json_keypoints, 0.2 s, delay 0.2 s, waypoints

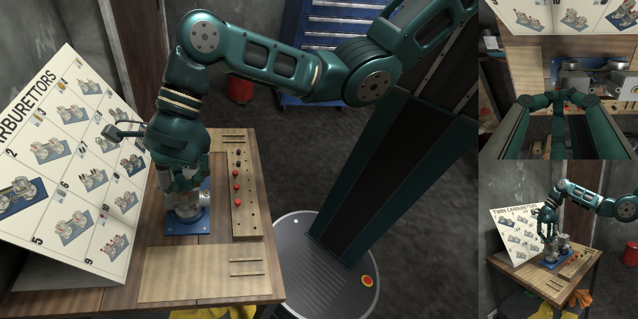R 507 -222 145, -1 0 -100, -94 -35 1, 0, tips 0 -7 152, 7 4 151, -5 3 151. Base. Camera 657 40 520, -52 -46 -72, -72 69 8
{"arm": {"points": [507.5, -221.8, 265.1, 516.2, -218.6, 145.0, 497.5, -225.6, 145.1], "thumb": [0.0, -6.7, 152.4], "index": [6.6, 3.8, 151.3], "middle": [-4.9, 2.8, 151.1]}, "base": [0.0, 0.0, 0.000]}

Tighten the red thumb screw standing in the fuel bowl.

{"arm": {"points": [506.7, -221.9, 269.1, 524.3, -227.1, 149.1, 489.4, -217.1, 149.0], "thumb": [0.0, 13.8, 141.2], "index": [-14.4, -8.2, 136.8], "middle": [17.6, -10.2, 135.8]}}
